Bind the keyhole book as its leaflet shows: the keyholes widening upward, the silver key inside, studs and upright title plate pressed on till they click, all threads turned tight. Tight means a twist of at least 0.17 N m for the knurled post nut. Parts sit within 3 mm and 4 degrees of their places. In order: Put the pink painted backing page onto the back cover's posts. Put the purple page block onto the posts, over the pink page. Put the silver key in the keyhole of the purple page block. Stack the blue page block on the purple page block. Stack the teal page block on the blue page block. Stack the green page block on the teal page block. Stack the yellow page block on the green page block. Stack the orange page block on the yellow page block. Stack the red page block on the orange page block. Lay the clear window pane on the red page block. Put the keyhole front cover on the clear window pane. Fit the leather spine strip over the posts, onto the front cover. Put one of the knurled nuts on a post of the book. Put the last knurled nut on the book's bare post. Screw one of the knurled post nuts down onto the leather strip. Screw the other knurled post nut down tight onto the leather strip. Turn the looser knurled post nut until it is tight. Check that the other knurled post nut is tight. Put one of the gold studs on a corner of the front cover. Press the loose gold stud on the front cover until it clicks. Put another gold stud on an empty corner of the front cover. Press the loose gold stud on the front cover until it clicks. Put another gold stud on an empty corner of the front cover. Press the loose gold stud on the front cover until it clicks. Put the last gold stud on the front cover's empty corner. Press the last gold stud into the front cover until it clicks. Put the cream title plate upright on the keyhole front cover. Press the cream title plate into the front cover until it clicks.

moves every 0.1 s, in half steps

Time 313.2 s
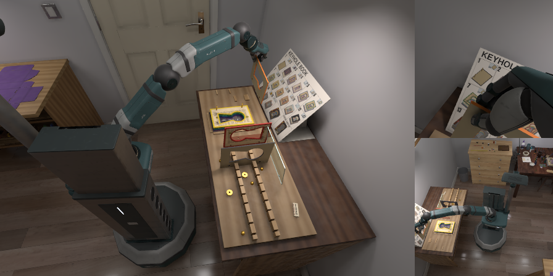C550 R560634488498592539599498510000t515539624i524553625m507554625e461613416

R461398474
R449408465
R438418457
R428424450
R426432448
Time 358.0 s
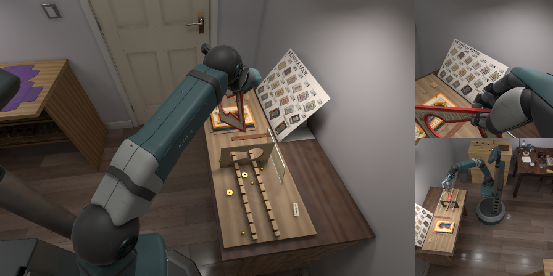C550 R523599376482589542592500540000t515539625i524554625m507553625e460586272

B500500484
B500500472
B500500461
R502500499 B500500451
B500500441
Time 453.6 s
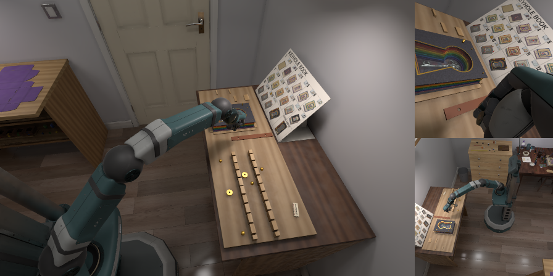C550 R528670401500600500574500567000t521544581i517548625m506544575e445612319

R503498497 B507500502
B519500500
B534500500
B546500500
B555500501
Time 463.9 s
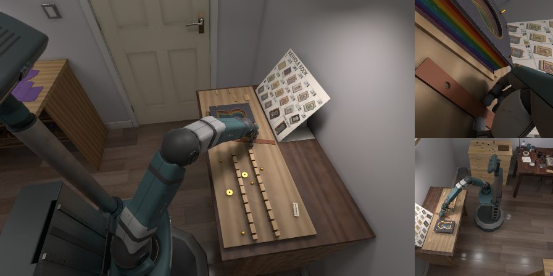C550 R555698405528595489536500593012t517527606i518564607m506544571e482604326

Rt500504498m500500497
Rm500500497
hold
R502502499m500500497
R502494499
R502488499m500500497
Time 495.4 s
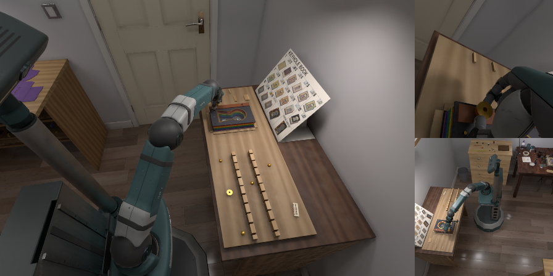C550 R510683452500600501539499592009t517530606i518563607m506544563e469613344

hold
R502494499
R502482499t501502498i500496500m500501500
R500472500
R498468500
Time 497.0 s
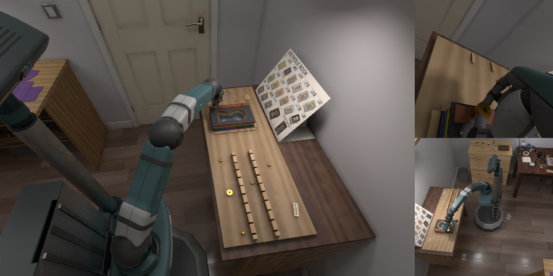C550 R511682452500600500539500592010t518530606i518563608m506545563e469613344

R500514500
R498508500
hold
R499500498
hold
Ri501496499
Rt500501500i500499500
Rt500499500i500501500
Rt500496500i500503500
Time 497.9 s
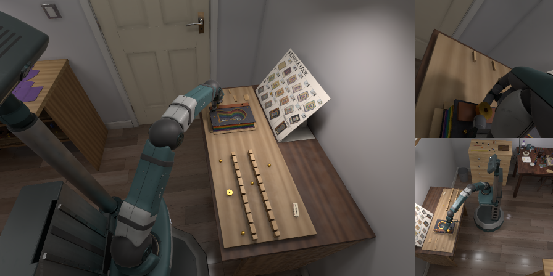C550 R511684452500600500539500592011t518529606i517565608m506545563e469614345

Rt499494500i499504500
Ri499505499m500499505
Rm500498507
Ri500502500m500498507
R500496500m500500506
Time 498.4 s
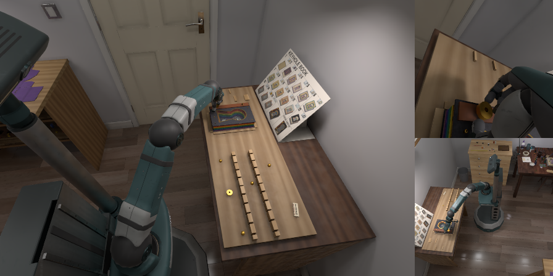C550 R511684452500600500539500592018t517524606i517571608m506543570e469613345

R500484500m500501504
R500470500m500501503
R500464500i500499500
R500468500
R500480500
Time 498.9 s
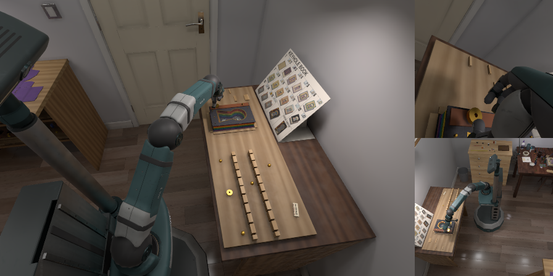C550 R511677452500600500539500592018t517524606i517570608m506544574e469612344

hold
hold
hold
R518500484500504500500t500499500i500501500
R539500466502510500500
R558498446501516502500
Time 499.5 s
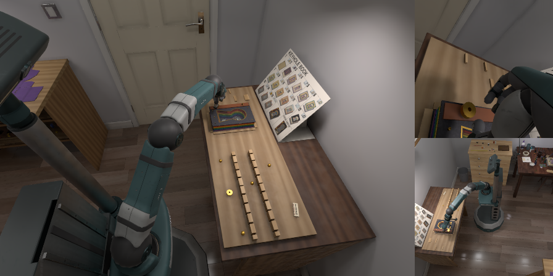C550 R515677449500600501542499591019t517523606i517570608m506544574e470610341

R571498433501520502500
R576500421501522502500
R578500416501522502500
R577498411501522502500
R573498410501522502500
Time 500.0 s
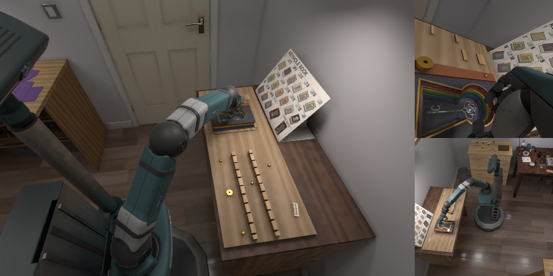C550 R534677429498600503559499581020t517523606i517571608m506544574e474603330

R569498408501524502500
R566500403501524502500
R563500400501524502500
R561498399501524502500
R557498398501524502500
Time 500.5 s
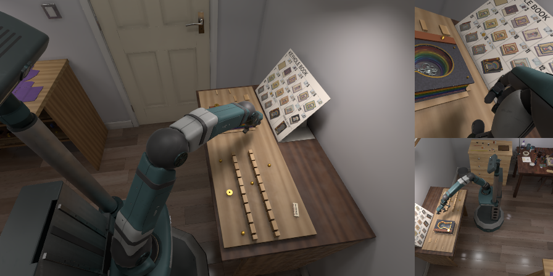C550 R550676404496600507575499566020t517523606i517571608m506544574e476596318

R552500395501524502500
R546500392501526502500
R542498391503526503500
R538498390503526503500
R535498387501526502500
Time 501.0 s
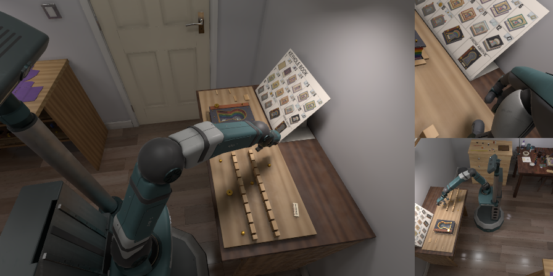C550 R562676377495599511589499546020t517523606i517571608m506544574e475590306

R531500386501524502500
R525500385502526500500
R519498385504526501500
R515498384503528503500
R509500385503526503500
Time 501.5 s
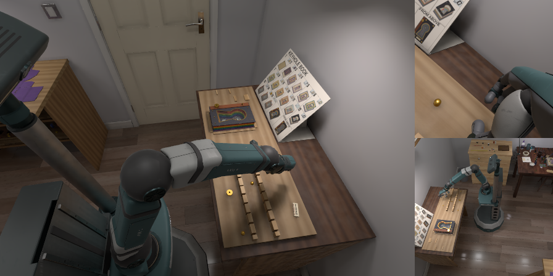C550 R567676348497599516597500523020t517523606i517571608m506544574e470586296

R506500390502524500500
R502498412502520500500
R500500438502514500500
R500500465500508500500
hold
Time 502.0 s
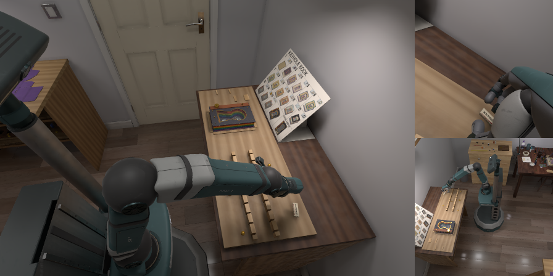C550 R568676329499598518600499507020t517523606i517571608m506544574e466584290

hold
hold
hold
hold
B500500498
B500500494
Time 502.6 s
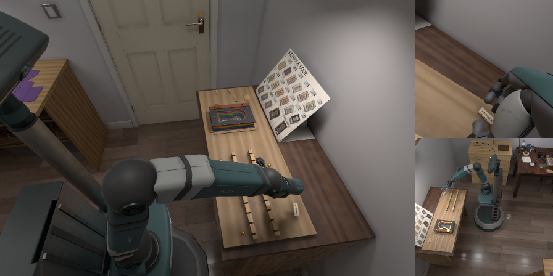C550 R568676328499598518600500507020t517523606i517571608m506544574e466584290

B500500486
B500500478
R502500499 B500500470
B500500464
R500500498 B500500457
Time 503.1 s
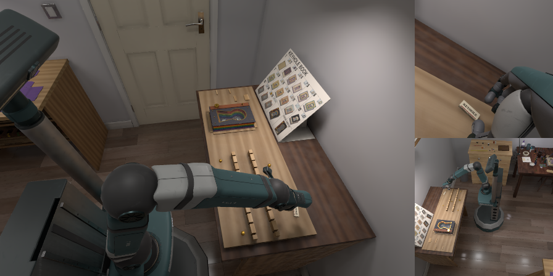C550 R572676315501598518600500498020t517523606i517571608m506544574e467584286

B500500451
B500500445
B500500440
B500500434
R500500498 B500500429
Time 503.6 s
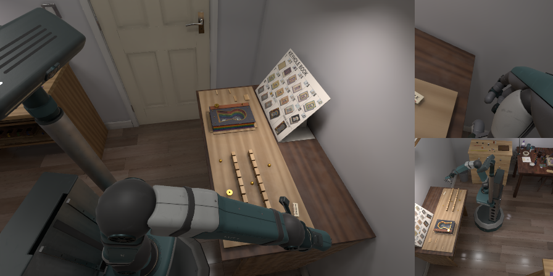C550 R576676284504598517597500477020t517523606i517571608m506544574e467584278

B500500425
B500500421
B500500420
B500500418
B500500415
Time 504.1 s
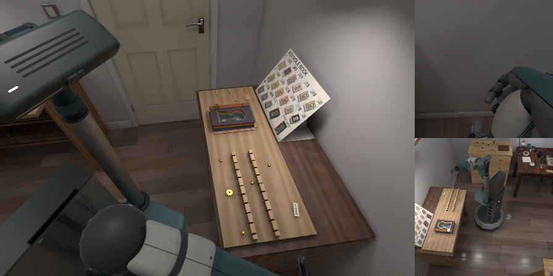C550 R571676241509598515587500450020t517523606i517571608m506544574e465584267

R499500498 B500500414
B500500414
B500500415
B500500416
B500500417
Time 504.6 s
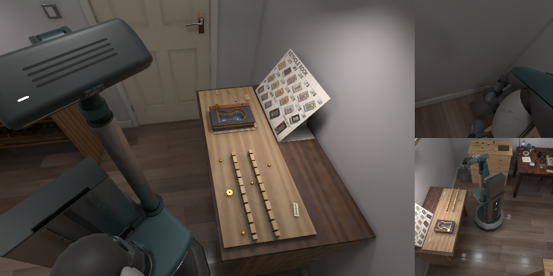C550 R551676198513598511567500425020t517523606i517571608m506544574e459584256

B500500420
B500500423
R500500500 B500500427
B500500431
B500500436
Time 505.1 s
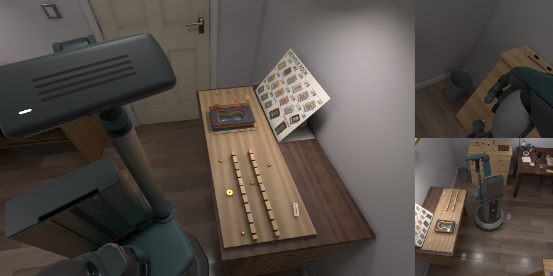C550 R524676167516598507543500410020t517523606i517571608m506544574e451584248

B500500441
B500500447
R500500500 B500500453
B500500460
B500500466
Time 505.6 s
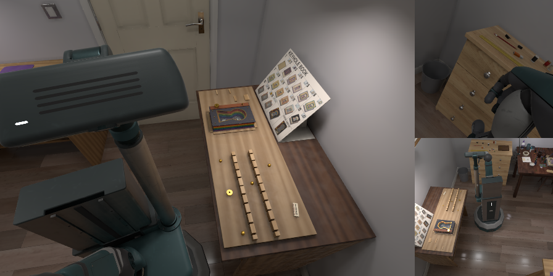C550 R501676151517598504526500403020t517523606i517571608m506544574e444584244

R500498500 B500500473
B500500482
R501500502 B500500489
B499500496
B495500499
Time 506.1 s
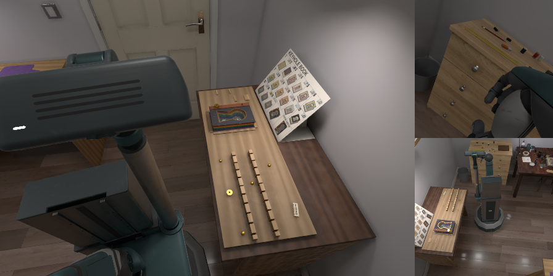C550 R493676147518598503520500402020t517523606i517571608m506544574e442584244

B488500500
B480500500
B472500500
B465500500
B457500499
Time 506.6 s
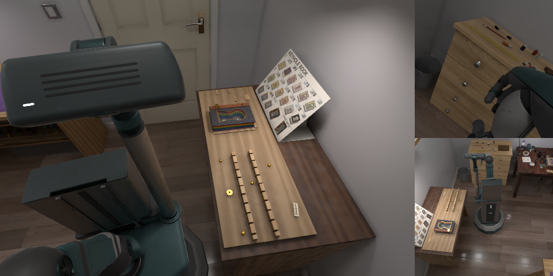C550 R489676158518598503519500402020t517523606i517571608m506544574e439584255

B451500499
B445500499
B440500499
B435500499
B432500499
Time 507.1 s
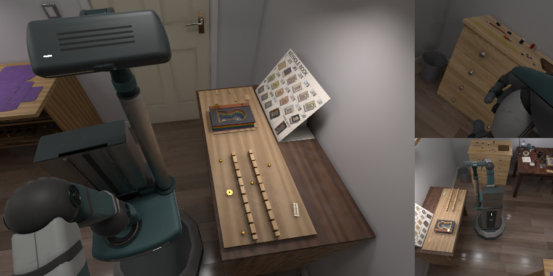C550 R480676187518598503519500402020t517523606i517571608m506544574e430584284

B430500499
B428500498
B428500498
B428500498
B429500499
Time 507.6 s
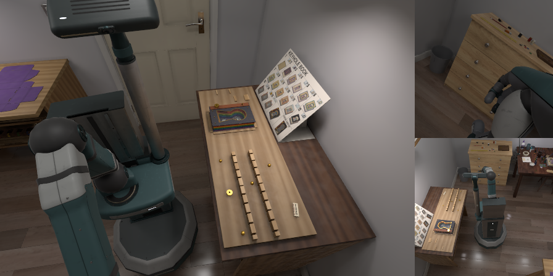C550 R469676223518598503519500402020t517523606i517571608m506544574e419584320

B431500499
B434500499
R500500498 B437500499
B443500499
B448500499
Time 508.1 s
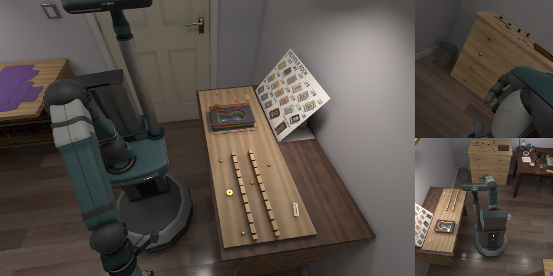C550 R459676256518598503518499402020t517523606i517571608m506544574e410584353

B455500499
B461500499
B469500499
B476500500
B484500500
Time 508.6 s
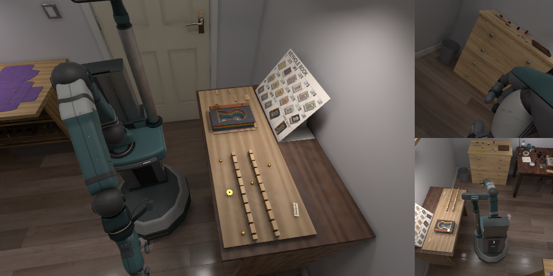C550 R453676275518598503518499402020t517523606i517571608m506544574e404584372

B492500500
B498500505
B501500515
B501500529
R501500502 B500500542
